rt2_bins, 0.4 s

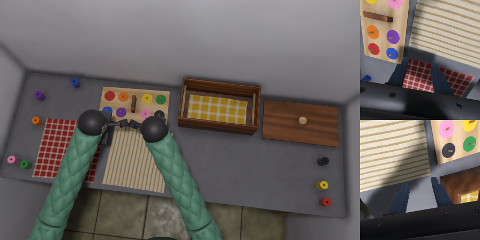R 665 -38 136, 16 -2 -99, 98 -12 16, 44. L 690 157 136, 17 -2 -99, -98 13 -17, 44. Camera 363 -103 1288, 30 -1 -95, -2 -100 1

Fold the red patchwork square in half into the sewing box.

0 117 192 121 130 133 129 154 117 192 121 128 134 129 153
